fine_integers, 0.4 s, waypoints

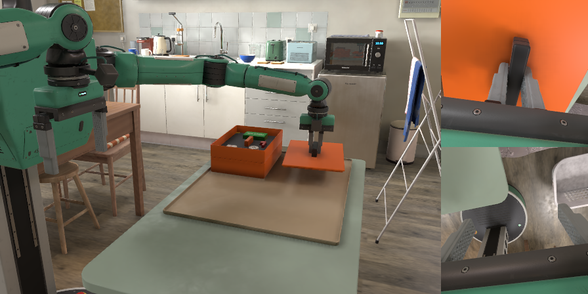R 431 -254 291, 0 0 -100, 0 -100 0, 110. L 713 553 85, 0 0 -100, 99 12 0, 17. Base. Camera 895 -741 510, -36 88 -31, 92 38 0
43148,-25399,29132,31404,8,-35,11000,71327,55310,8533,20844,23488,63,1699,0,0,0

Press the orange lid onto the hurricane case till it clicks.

43124,-25446,29098,31414,3,-17,11000,65593,55531,14870,20959,23473,18,1003,-25,-52,-6
